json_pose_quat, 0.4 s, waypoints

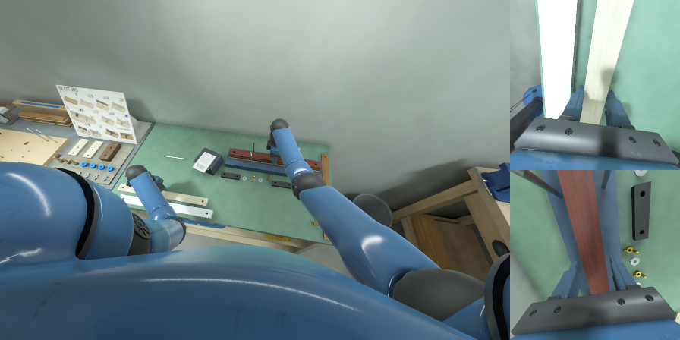R 633 -2 93, 0 0 -100, -100 1 0, 54. L 354 554 14, 0 0 -100, 100 -1 0, 39. Base. Camera 97 12 854, 50 9 -86, 17 -99 0
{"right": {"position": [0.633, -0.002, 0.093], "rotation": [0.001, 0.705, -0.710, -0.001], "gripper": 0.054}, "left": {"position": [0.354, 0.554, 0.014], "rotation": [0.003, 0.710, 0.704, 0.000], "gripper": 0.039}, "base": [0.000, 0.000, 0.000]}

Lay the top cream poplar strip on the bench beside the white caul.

{"right": {"position": [0.633, -0.002, 0.091], "rotation": [0.000, 0.704, -0.710, -0.001], "gripper": 0.014}, "left": {"position": [0.353, 0.554, 0.012], "rotation": [0.003, 0.710, 0.704, 0.002], "gripper": 0.054}}
